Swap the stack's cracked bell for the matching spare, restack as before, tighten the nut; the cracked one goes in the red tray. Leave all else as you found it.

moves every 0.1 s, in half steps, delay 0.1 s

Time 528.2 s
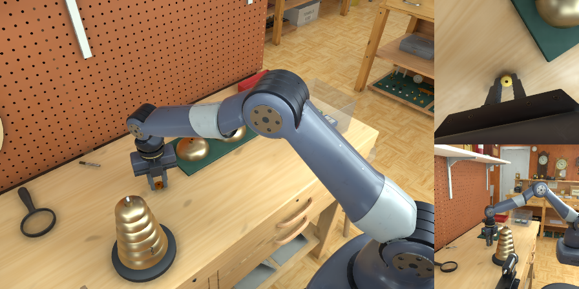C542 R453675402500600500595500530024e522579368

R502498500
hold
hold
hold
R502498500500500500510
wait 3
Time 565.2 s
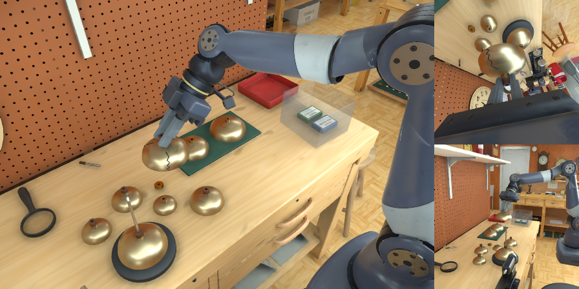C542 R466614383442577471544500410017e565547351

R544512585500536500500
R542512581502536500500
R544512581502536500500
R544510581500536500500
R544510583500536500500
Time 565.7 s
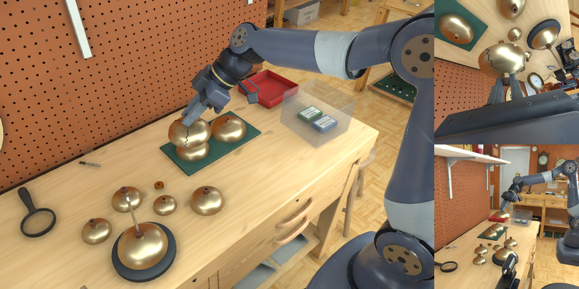C542 R478618409436577495508500400017e571546353

R544512583500536500500
R544512583500536500500
R546512583500536500500
R544510581500536502500
R544510581502536500500
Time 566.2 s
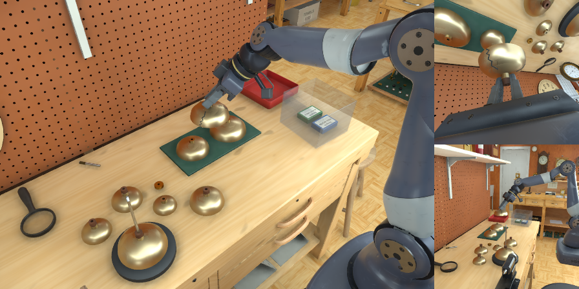C542 R489622430437577515477500403017e572546356

R546512583502536500500
R546512583500538500500
R546510581500536500500
R548510581500536500500
R548510581500538500500
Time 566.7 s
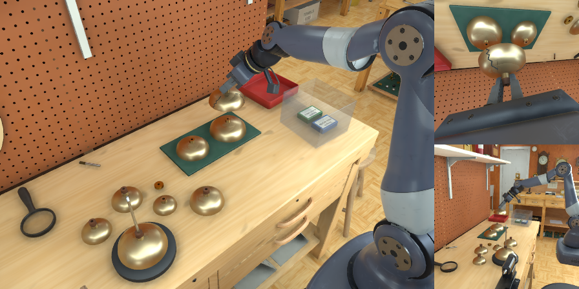C542 R501626453446577535445500416017e571548363

R548510581502538500500
R548510581502536500500
R546512579500536502500
R548512579500536502500
R548510579502536500500
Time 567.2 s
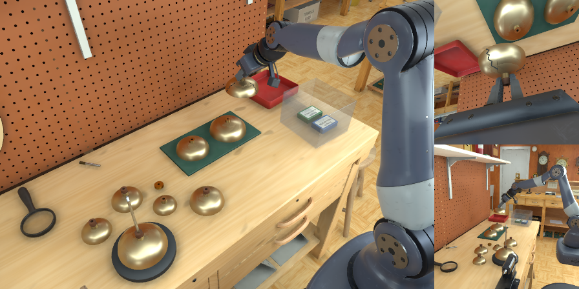C542 R514630476462577551420499441017e570552373

R548508579502536500500
R546510577500536500500
R548510577500536500500
R548510577502536500500
R550512578502538500500
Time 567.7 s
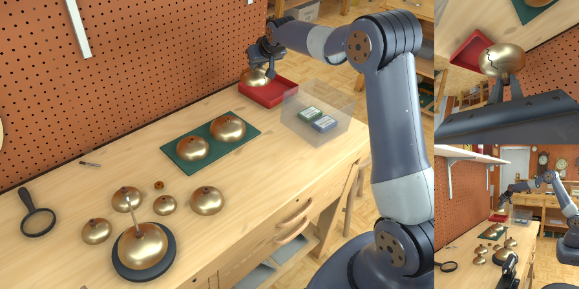C542 R527634498481577561404500471017e568560385

R548516577500538500500
R547524573502536500500
R545534569502532500500
R535544554500526500500
R524552537500518500500
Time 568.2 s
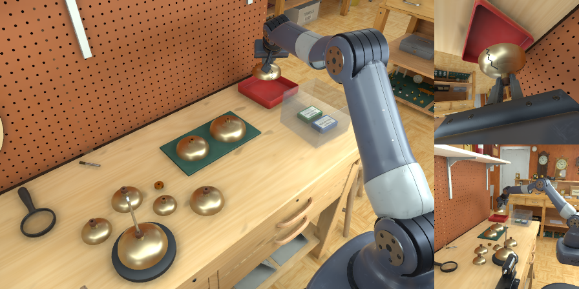C542 R540642518502577564400500504017e565575401

R512550517502510500500
R504538504
R498522498
hold
hold
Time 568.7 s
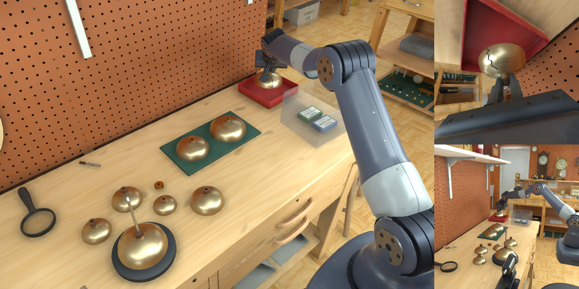C542 R542653522506577564401499511017e564584407

hold
hold
hold
R500496496
R498496496
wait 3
R498516502
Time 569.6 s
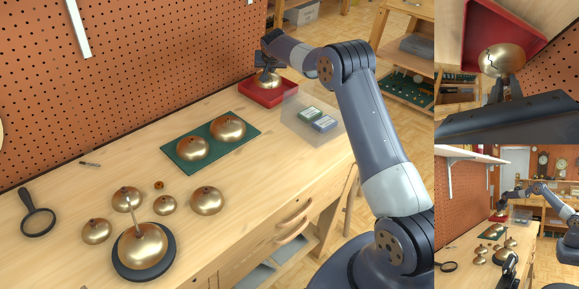C542 R542653522506577564401499510017e564583407

R496536504
R498544504
R500540500
R500532498
R500518498
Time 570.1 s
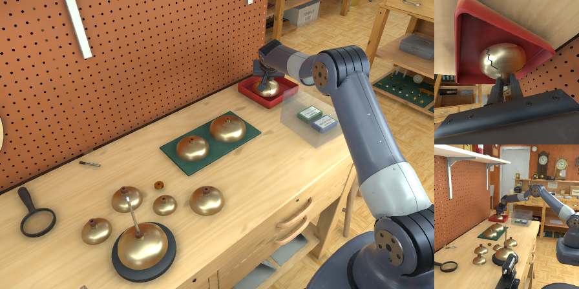C542 R541663523506577564401500511017e563588410

R500506498
hold
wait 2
R500500498
R500504498
R500506498
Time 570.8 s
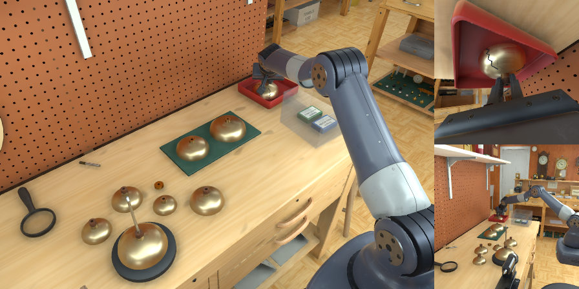C542 R541665523506577564401500510017e563589410

R500496498
R502496498
R502496498
hold
hold
hold
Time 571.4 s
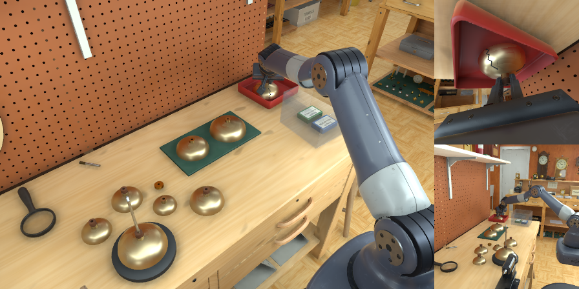C542 R541665523506577564401500510017e563589410

R500498498500500500510
R500498498500500500508
hold
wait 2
R502492498
R500480496
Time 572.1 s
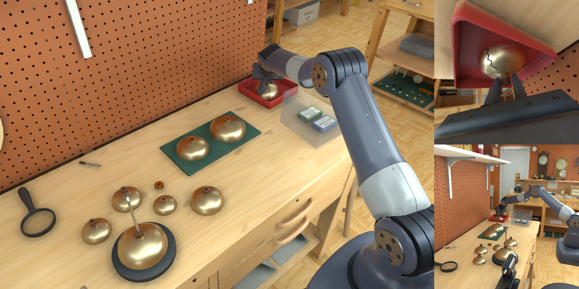C542 R541665523506577564401500510025e563589410

R500480496
hold
hold
R500498500500500500475
hold
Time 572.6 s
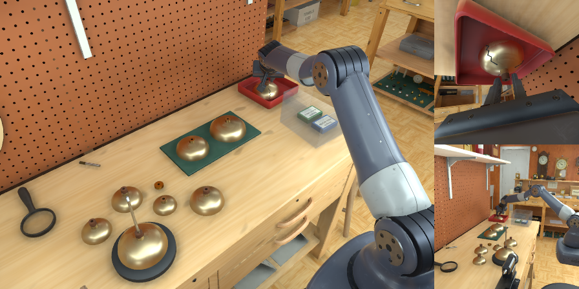C542 R541663523506577564401500510025e563588410

hold
R502496498
hold
hold
hold
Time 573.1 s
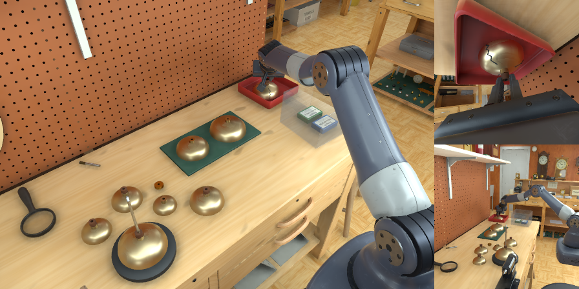C542 R541662523506577564401500510015e563588410

R498484496500498500500
R493470491500494500500
R484470480500488500500
R475480469500482500500
R466484460500472500500
R459490452500466500500
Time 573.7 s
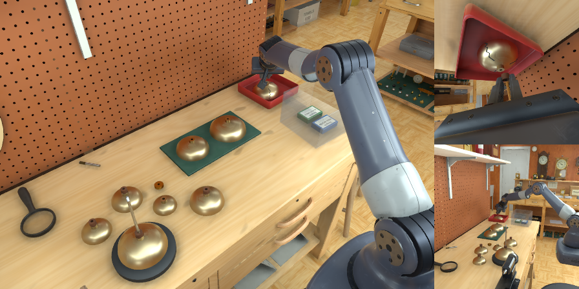C542 R538657519501577564400500501015e563582406

R453494447500464500500
R455494447500466500500
R455494447500464500500
R455494445500464500500
R455494445500464500500
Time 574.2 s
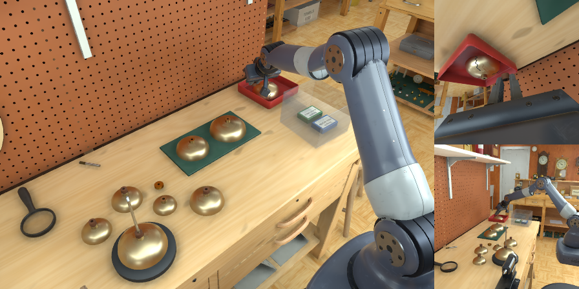C542 R525655505480576561405500469015e564572398

R455494445500464500500
R455494445498464500500
R454494443498462500500
R455494445500462500500
R457494445500464500500
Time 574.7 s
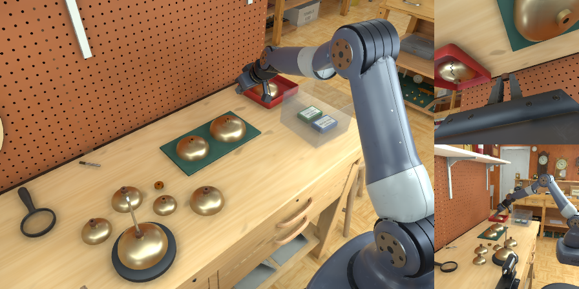C542 R513654490461577551421500439015e564567392

R458494443500464500500
R458492443500464500500
R458494443500464500500
R458494443500464500500
R458494443500464500500
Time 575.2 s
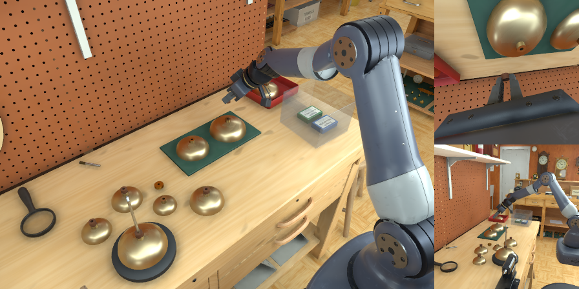C542 R501653475446577535446500416015e563564388

R460494444500464500500
R460494444500464500500
R460494444498464500500
R460494442498464500500
R462494444500464502500
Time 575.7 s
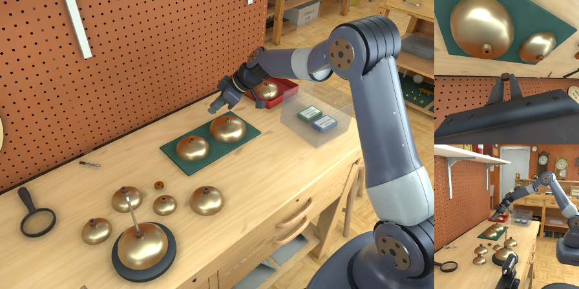C542 R489651459438577514478500402015e560563386

R460494442500464502500
R462494444500466500500
R463496446500466500500
R469500451500468500500
R476508459500476500500
